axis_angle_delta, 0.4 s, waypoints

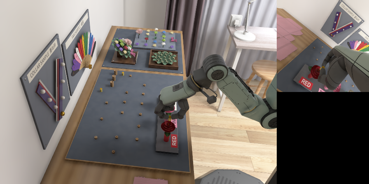R 415 223 146, 0 0 -100, 91 42 0, 0, tips 22 42 128, 25 68 130, 8 54 76, -14 52 67. Base. Camera 204 868 809, 37 -68 -63, -86 -50 4

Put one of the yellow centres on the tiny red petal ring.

position: 0.1 0.2 -1.4; gripper: 0.0; thumb: 0.1 0.5 -0.2; index: 0.1 -0.5 -0.2; middle: 0.0 -0.1 0.1; ring: 0.0 0.0 0.0
base: 0.0 0.0 0.0
